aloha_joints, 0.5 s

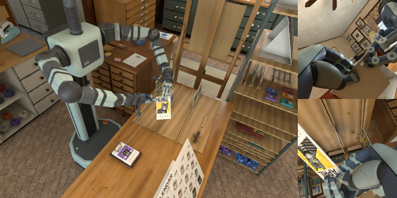R joints 99 24 53 97 -8 -3 148, 548 75 267, 72 69 -6, -53 50 -68, 0, tips 13 34 104, 19 44 105, 7 44 105, -8 29 54. L joints 89 45 45 83 -45 -22 -77, 573 111 266, 28 -74 -62, -41 49 -77, 0, tips 13 -33 105, 20 -48 106, 5 -44 106, -8 -36 47. Torso joints 820. Base. Camera 915 -620 1048, -37 61 -71, 83 55 4
[1.545, 0.792, 0.792, 1.453, -0.793, -0.383, -1.346, 0.00, 0.013, -0.033, 0.105, 0.020, -0.048, 0.106, 0.005, -0.044, 0.106, -0.008, -0.036, 0.047, 1.729, 0.418, 0.919, 1.701, -0.131, -0.051, 2.586, 0.00, 0.013, 0.034, 0.104, 0.019, 0.044, 0.105, 0.007, 0.044, 0.105, -0.008, 0.029, 0.054, 0.820, 0.000, 0.000, 0.000]

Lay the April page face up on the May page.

[1.612, 0.843, 0.753, 1.523, -0.747, -0.350, -1.350, 0.25, 0.013, -0.023, 0.105, 0.020, -0.059, 0.105, 0.005, -0.057, 0.105, -0.008, -0.035, 0.051, 1.707, 0.480, 0.869, 1.697, -0.175, -0.115, 2.494, 0.00, 0.015, 0.052, 0.096, 0.017, 0.034, 0.101, 0.004, 0.035, 0.101, -0.008, 0.029, 0.054, 0.820, 0.000, 0.000, 0.000]
